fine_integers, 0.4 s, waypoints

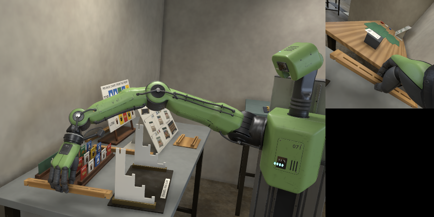R 520 -589 72, 0 2 -100, 96 28 0, 19, tips 14 31 125, 21 64 125, 4 66 126, -13 67 121. Base. Camera 1084 91 552, -83 -50 -23, -53 85 7
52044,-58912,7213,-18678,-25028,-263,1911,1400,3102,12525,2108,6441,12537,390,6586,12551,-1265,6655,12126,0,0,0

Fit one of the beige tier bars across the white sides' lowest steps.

51983,-58943,18019,-18731,-25029,-243,459,1490,4864,12005,2081,5114,12137,405,6240,12442,-1254,6502,12082,-3,0,2
